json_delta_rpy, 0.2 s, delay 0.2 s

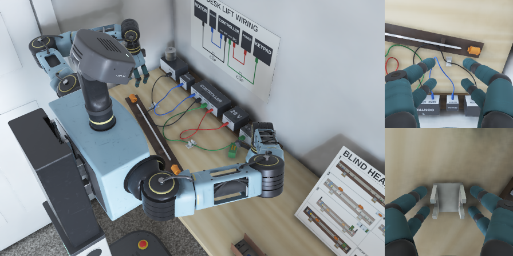R 528 -137 14, 0 0 -100, 95 33 0, 63, tips 19 -40 131, 19 39 131, -19 40 131, -19 -40 131. L 365 404 194, 0 0 -100, -1 100 0, 40, tips 19 28 131, 19 -28 131, -19 -28 131, -19 28 131. Base. Camera -169 -679 1142, 42 55 -72, 80 -60 0

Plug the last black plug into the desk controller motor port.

{"right": {"grip": 0.47, "thumb": {"thumb_x": 0.0, "thumb_y": 2.6, "thumb_z": 0.0}, "index": {"index_x": 0.0, "index_y": -2.7, "index_z": -0.1}, "middle": {"middle_x": 0.0, "middle_y": -2.6, "middle_z": 0.0}, "ring": {"ring_x": 0.0, "ring_y": 2.7, "ring_z": 0.0}}}
